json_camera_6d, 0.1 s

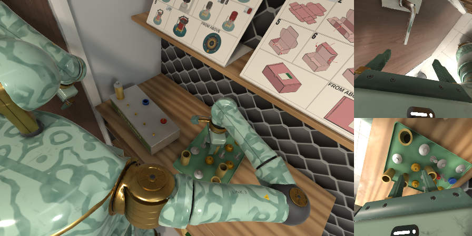R 134 111 737, -8 65 75, -1 -76 65, 47. L -456 -90 672, -68 27 68, 55 81 23, 110. Base. Camera 772, 8 -64 -76
{"right": {"position": [0.134, 0.111, 0.737], "rotation": [-0.997, -0.048, -0.065, -0.006, -0.757, 0.654], "gripper": 0.047}, "left": {"position": [-0.456, -0.090, 0.672], "rotation": [0.489, -0.531, 0.693, 0.546, 0.805, 0.231], "gripper": 0.110}, "base": [0.000, 0.000, 0.000]}

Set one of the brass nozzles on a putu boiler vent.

{"right": {"position": [0.147, 0.118, 0.751], "rotation": [-0.926, 0.235, -0.297, -0.371, -0.720, 0.587], "gripper": 0.047}, "left": {"position": [-0.456, -0.090, 0.672], "rotation": [0.489, -0.530, 0.693, 0.546, 0.805, 0.231], "gripper": 0.110}, "base": [0.000, 0.000, 0.000]}
